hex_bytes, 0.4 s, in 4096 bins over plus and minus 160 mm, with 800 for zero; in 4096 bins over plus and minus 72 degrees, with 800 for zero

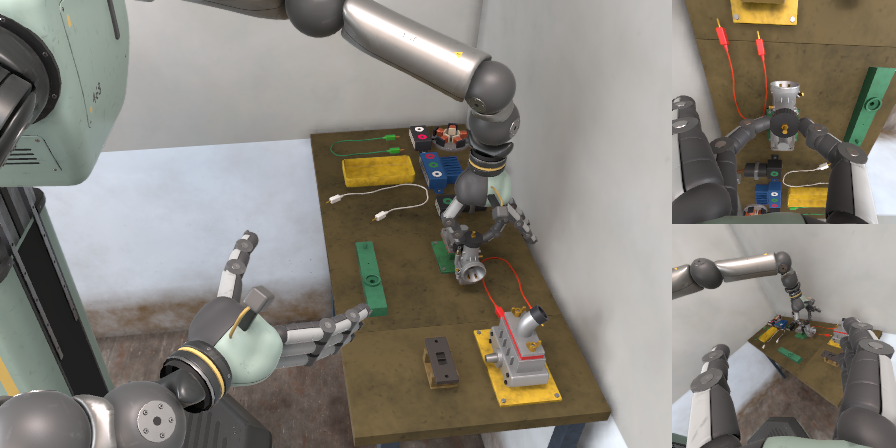R -46 494 493, 52 14 84, 77 35 -53, 126, tips 0 -75 145, 23 74 147, 0 74 147, -23 74 147. L 238 741 860, -1 100 -1, -100 -1 -7, 29, tips 0 25 144, 23 -97 134, 0 -22 146, -23 -98 133. Camera 1575, -1 64 77, 100 1 0

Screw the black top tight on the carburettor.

8008008028008008000008008008008008008008008008008008008007F580F8097FE7F7D18E438007F18028008638448008107FF80085883F
